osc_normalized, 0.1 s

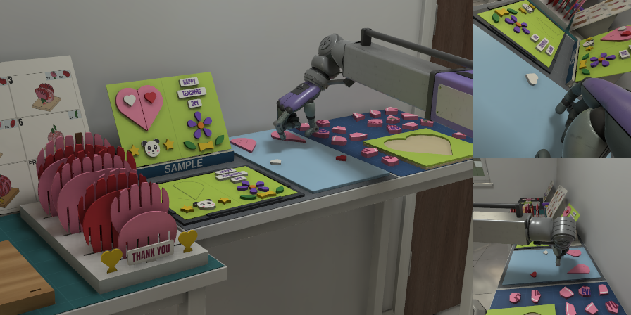R 776 -274 33, 0 1 -100, 40 92 1, 31, tips 15 13 109, 15 82 110, 6 36 86, -8 31 78, -18 32 70. Base. Camera -221 1232 601, 58 -75 -33, -78 -62 2

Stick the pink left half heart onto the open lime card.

[-0.007, 0.007, 0.009, 0.000, 0.000, 0.000, 0.34, 0.000, 0.000, 0.000, 0.000, 0.000, 0.000, 0.000, 0.000, 0.000, 0.000, 0.000, 0.000, 0.000, 0.000, 0.000, 0.021, -0.020, 0.000]
